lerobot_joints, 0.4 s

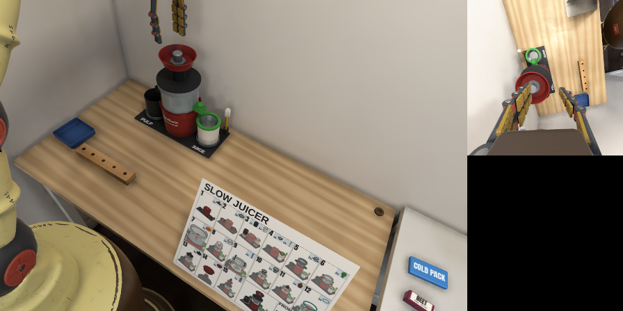R joints -6 22 15 66 0 75 116, 703 68 447, 2 0 -100, -94 35 -2, 64. Torso joints 252. Base. Camera 8 -369 904, 61 17 -78, 37 -92 9
{"j1.pos": -5.7, "j2.pos": 22.2, "j3.pos": 15.0, "j4.pos": 66.2, "j5.pos": -0.1, "j6.pos": 75.1, "j7.pos": 116.1, "grip.pos": 49, "t1.pos": 251.9, "forward.pos": 0.0, "left.pos": 0.0, "turn_left.pos": 0.0}

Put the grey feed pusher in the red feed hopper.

{"j1.pos": -5.7, "j2.pos": 20.0, "j3.pos": 15.4, "j4.pos": 68.2, "j5.pos": -0.1, "j6.pos": 75.4, "j7.pos": 116.1, "grip.pos": 62, "t1.pos": 251.9, "forward.pos": 0.0, "left.pos": 0.0, "turn_left.pos": 0.0}
